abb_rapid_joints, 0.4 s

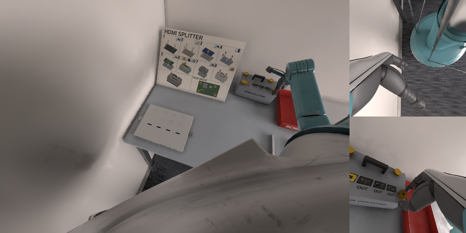R joints 0 40 34 81 9 -73 44, 318 -708 952, 1 -1 -100, 26 -97 1, 17, tips 15 24 125, 15 69 125, 6 43 73. L joints -34 12 -9 79 10 -49 7, -22 257 644, -71 0 -70, -70 3 71, 96, tips 15 12 123, 21 -106 124, 4 -106 125. Torso joints 437. Base. Head -26 57. Camera 95 -30 1480, 49 -23 -84, -43 -90 0
T_ROB_R: MoveAbsJ [-0.3,39.6,34.5,81.3,9.2,-72.9,44.0], vmax, fine, tool0;
T_ROB_R: g_MoveTo 17.0;
T_ROB_R: Set_thumb [15.4,24.2,124.7];
T_ROB_R: Set_index [15.3,69.3,125.3];
T_ROB_R: Set_middle [6.4,43.1,72.8];
T_ROB_L: MoveAbsJ [-34.1,12.3,-9.2,79.4,9.6,-49.4,6.5], vmax, fine, tool0;
T_ROB_L: g_MoveTo 96.0;
T_ROB_L: Set_thumb [15.1,12.0,123.1];
T_ROB_L: Set_index [21.2,-105.7,124.2];
T_ROB_L: Set_middle [4.1,-106.2,125.3];
Set_torso [436.7];
Set_base [0.0,0.0,0.0];
Set_head [-25.5,57.4];

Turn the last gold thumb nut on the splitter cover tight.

T_ROB_R: MoveAbsJ [0.6,40.6,34.5,79.0,9.7,-71.9,43.0], vmax, fine, tool0;
T_ROB_R: g_MoveTo 17.3;
T_ROB_R: Set_thumb [15.2,24.4,124.7];
T_ROB_R: Set_index [15.2,69.5,125.1];
T_ROB_R: Set_middle [6.5,43.9,74.5];
Set_base [0.0,-0.1,0.0];
Set_head [-25.4,57.4];
